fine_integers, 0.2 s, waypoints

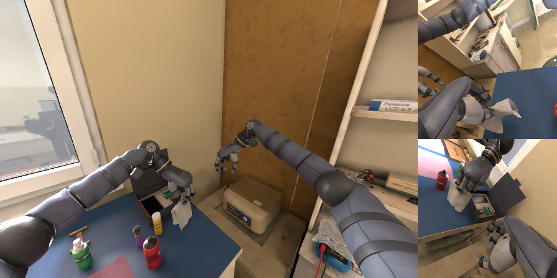R 655 -201 972, 0 0 -100, 31 95 0, 28, tips 15 20 124, 21 78 125, 5 48 120, -10 38 59, -21 37 54. L 562 -9 924, -2 -7 -100, 36 93 -7, 0, tips 15 -36 126, 21 -51 122, 5 -50 121, -10 -38 58, -21 -38 54. Base. Camera 142 -19 1306, 93 -19 -33, -20 -98 0
65532,-20094,97159,4963,30990,-1,2817,1468,1975,12421,2109,7754,12544,453,4830,11985,-1014,3801,5878,-2118,3743,5449,56187,-872,92385,-5725,-30782,1110,0,1479,-3560,12564,2054,-5060,12249,477,-4964,12096,-1008,-3815,5842,-2132,-3753,5443,0,0,0

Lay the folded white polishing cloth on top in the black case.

65509,-20076,97104,4960,30991,-3,2800,1462,1969,12457,2131,7779,12503,470,4775,11954,-1012,3754,5920,-2064,3753,5430,58585,-492,92876,-3184,-31283,1534,0,1549,-3879,12432,2033,-4763,12120,441,-4845,12039,-1024,-3814,5852,-2082,-3762,5430,0,0,-1
